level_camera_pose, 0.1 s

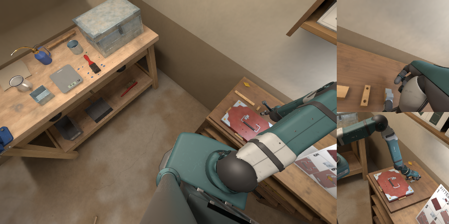R 670 859 337, -4 97 22, 95 -3 32, 27, tips 16 18 107, 16 75 108, 6 44 74. Camera 907, 0 93 36, 100 0 0
R668715334496597522595497532027t500500500i500500500m500500500

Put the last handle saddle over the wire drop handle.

R667716334496597522595497532027t499500501
